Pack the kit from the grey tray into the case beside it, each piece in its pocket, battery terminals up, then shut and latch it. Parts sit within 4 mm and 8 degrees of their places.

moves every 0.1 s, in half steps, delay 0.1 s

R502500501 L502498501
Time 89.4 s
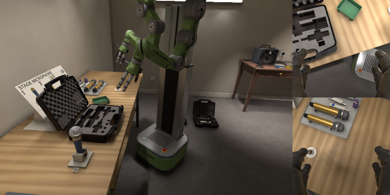C526 R435593633455588483469502595126t518426647i518574647m482574647r482426647e512557587 L473592489465592520540495592126t518574647i518426647m482426647r482574647e551567520

R494494511502502501500t500506500i500494500m500494500r500506500 L506498487497498501500
R481488525504504501500t500512500i500489500m500489500r500511500 L516498467493494502500
R467480533503506503500t500511500i500489500m500489500r500511500 L523498451491490501500
R460476537505506504500t500509499i500490499m500490499r500510499 L529498440489488502500
R454472535505504504500t500506500i500489500m500489500r500511500 L534496433489486502500
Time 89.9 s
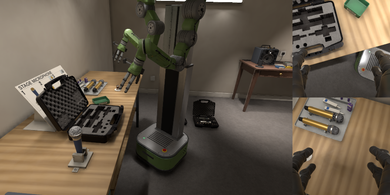C526 R429589639453587487473499596105t518439647i518560647m482560647r482440647e508558593 L478592479463592512534501594126t518574647i518426647m482426647r482574647e552567519

R449468531505504504500t500505500i500489500m500489500r500511500 L539496429487486502500
R445464525505504504500t500505500i500488500m500488500r500512500 L545494425485484501500
R440460520506502506500t500507500i500489500m500489500r500511500 L551492420483484500500
R437456510506502506500t500508500i500489500m500489500r500511500 L558490418483482500500
R432454502504500508500t500508500i500488500m500488500r500512500 L564490419483482500500
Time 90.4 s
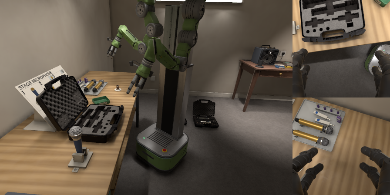C526 R413580645450586493475494597078t518450647i518543647m482543647r482457647e498557604 L490591458461592495520514597126t518574647i518426647m482426647r482574647e556567516

R429452490504500508500t500509500i500488500m500488500r500512500 L571488419481480500500
R429452480502498507500t500509500i500488500m500488500r500512500 L577484419482480498500
R431450468502496507500t500509500i500488500m500488500r500512500e455490520 L585482419480480497500
R432450457501496509500t500511500i500488500m500488500r500512500e455490514 L590482423480480495500
R434450445499496508500t500512500i500494500m500494500r500506500e459488509 L594480429480478495500
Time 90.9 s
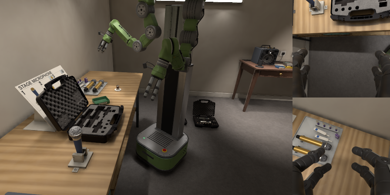C526 R393567638445583493474490596045t518464647i518525647m482525647r482475647e486554610 L511587436465590473503530595126t518574647i518426647m482426647r482574647e561568514

R436450433497494508500t500512500i500495500m500495500r500505500e458484505 L600476431480478495500
R442456423497492508500t500509500i500499500m500499500r500501500e463486498 L604476437481478493500
R449456415497490508500t500508498i500485496m500485496r500515496e467486493 L607474442481478493500
R456460406495490507500t500502500i500499500m500499500r500501500e469486487 L609472449482478492500
R465464401494490504500t500504499i500495498m500495498r500505498e472488484 L609470455482478492500
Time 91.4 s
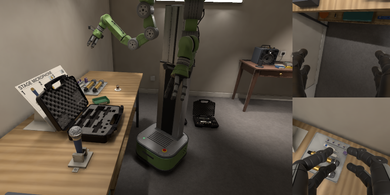C526 R378555617441580488467491594020t518479646i518515645m482515645r482485645e475550609 L539580418477585452487546588126t518574647i518426647m482426647r482574647e567568512

R473468395494490504500t500501500i500505501m500505501r500494501e477490479 L609470461482480492500
R482472392494488504500t500501501i500504501m500504501r500496501e481490476 L607468467484480490500
R491476391493488502500e485492476 L606468475484480490500
R497480393493488502500e488492475 L602468480484480490500
R504484398493488502500e492494474 L598470485486482491500
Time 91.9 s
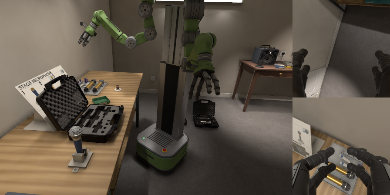C526 R373549587441578478459494591024t518480647i518520647m482520647r482480646e470547603 L567572409493578438476559577126t518574647i518426647m482426647r482574647e572568512

R509488401494488500500e496496475 L592468490489482490500
R516490406494488500500e498496476 L587470494491484490500
R519492414494490500500e500498477 L581472498491486490500
R521494422494490498500e501498479 L573474502490486492500
R522496429496490499500e502498482 L564476503492488493500
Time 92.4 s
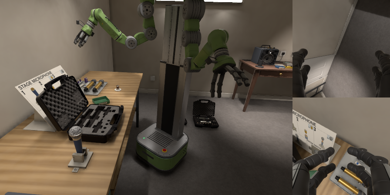C526 R377547562444577469450499587024t518480647i518520647m482520647r482480647e470546596 L590564408508572431471568567126t518574647i518426647m482426647r482574647e577567511

R516498453496494499500e502500488 L544484502494492494500
R508498482e502500494 L520492503497496497500
Re500500500
hold
hold
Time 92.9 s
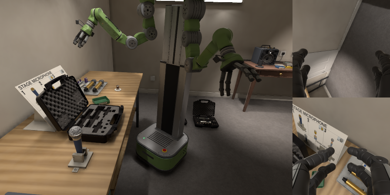C526 R379546555445577467448500585024t518480647i518520647m482520647r482480647e470546594 L596562408512570429470571564126t518574647i518426647m482426647r482574647e578567511

R499500502
hold
L501498503
hold
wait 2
B503504500
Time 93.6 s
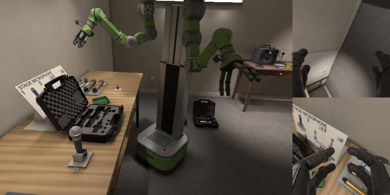C526 R379546555445577466448500585024t518480647i518520647m482520647r482480647e470546594 L596562408512570429470571564126t518574647i518426647m482426647r482574647e578567511

B512513500
B523524500
B532533501
B535537501
B534535501
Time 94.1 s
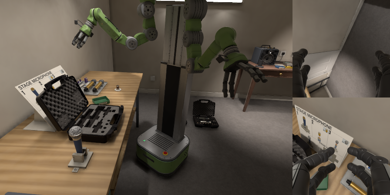C526 R380546542445576466448501585024t518480647i518520647m482520647r482480647e472546576 L598561394513569429470571564126t518574647i518426647m482426647r482574647e579567493

B527528501
B516517501
L500484525
hold
hold
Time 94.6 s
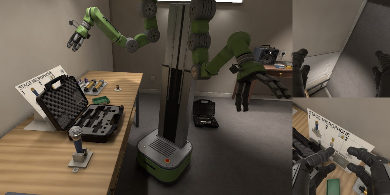C526 R381546525445577467448500585024t518480647i518520647m482520647r482480647e473546566 L600563378513570430470570564126t518574647i518426647m482426647r482574647e580567483

hold
hold
hold
hold
hold
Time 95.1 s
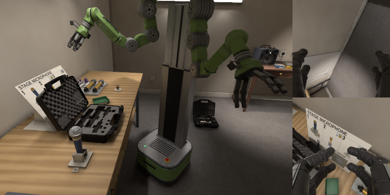C526 R381547525446577466447500585024t518480647i518520647m482520647r482480647e473546565 L599563379513570430470570564126t518574647i518426647m482426647r482574647e580567482

hold
hold
R499502504 L499500504
R499510497e498510499 L498510499e499510497
R501522496e498522499 L501524498e501522498
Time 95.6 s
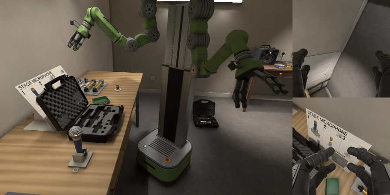C526 R381547526445577466447500585024t518480647i518520647m482520647r482480647e473547565 L599562380513570429470571564126t518574647i518426647m482426647r482574647e580568483

R503534499e500536500 L503534499e501536498
R501542503e502544501 L502542501e500542500
R502552505e504548501 L501550503e498546506
R501550504e504546501 L501550504e498544506
R501544504e500544500 L501544504e499542502
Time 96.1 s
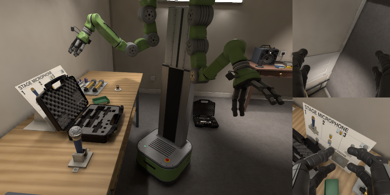C526 R381558526445577466448500585024t518480647i518520647m482520647r482480647e474558566 L599574379513570429470571564126t518574647i518426647m482426647r482574647e580579483

R501542503e498542499 L501540503e500542500
R502540501e500542500 L500540500e500542500
R502538501e498540499 L500538500e501542498
R501538503e498540499 L501540503e501542498
R499540502e498542499 L501540503e501542498
